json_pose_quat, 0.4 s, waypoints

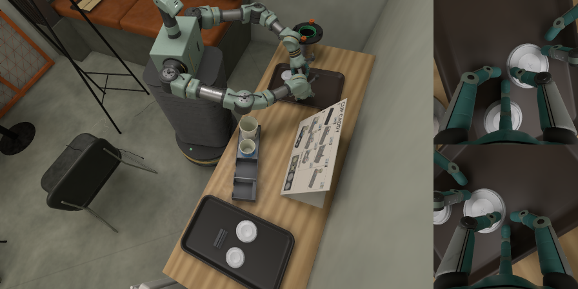R 700 -2 25, 25 45 -85, 27 -88 -39, 20, tips 0 -18 147, 16 9 146, -16 9 147. L 679 107 24, 40 -33 -85, 8 -92 39, 19, tips 0 18 147, 15 -9 147, -15 -9 147. Base. Camera 554 -890 1130, -23 40 -89, 96 22 -15
{"right": {"position": [0.700, -0.002, 0.025], "rotation": [0.220, -0.957, -0.103, -0.157], "gripper": 0.020, "thumb": [0.000, -0.018, 0.147], "index": [0.016, 0.009, 0.146], "middle": [-0.016, 0.009, 0.147]}, "left": {"position": [0.679, 0.107, 0.024], "rotation": [0.188, 0.960, 0.080, 0.194], "gripper": 0.019, "thumb": [0.000, 0.018, 0.147], "index": [0.015, -0.009, 0.147], "middle": [-0.015, -0.009, 0.147]}, "base": [0.000, 0.000, 0.000]}

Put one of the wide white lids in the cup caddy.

{"right": {"position": [0.698, 0.005, 0.025], "gripper": 0.021, "thumb": [0.000, -0.018, 0.146], "middle": [-0.017, 0.010, 0.147]}, "left": {"position": [0.680, 0.100, 0.023], "rotation": [0.188, 0.959, 0.080, 0.194], "gripper": 0.022, "thumb": [0.000, 0.018, 0.146], "index": [0.015, -0.009, 0.146], "middle": [-0.017, -0.011, 0.148]}}
